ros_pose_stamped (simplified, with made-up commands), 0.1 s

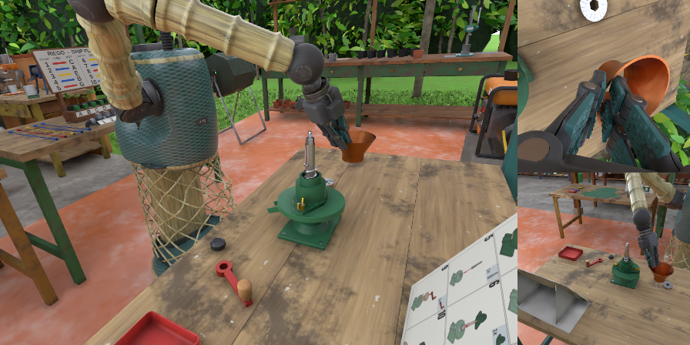R 855 -42 190, 16 46 -87, 29 82 49, 8. Base. Camera 1207 -730 453, -63 66 -41, 74 66 -8
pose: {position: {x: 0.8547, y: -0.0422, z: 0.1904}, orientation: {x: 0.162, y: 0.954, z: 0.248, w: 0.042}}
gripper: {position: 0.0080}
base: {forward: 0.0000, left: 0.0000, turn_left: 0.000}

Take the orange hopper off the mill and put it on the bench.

pose: {position: {x: 0.8594, y: 0.0003, z: 0.1461}, orientation: {x: 0.137, y: 0.957, z: 0.253, w: 0.036}}
gripper: {position: 0.0000}
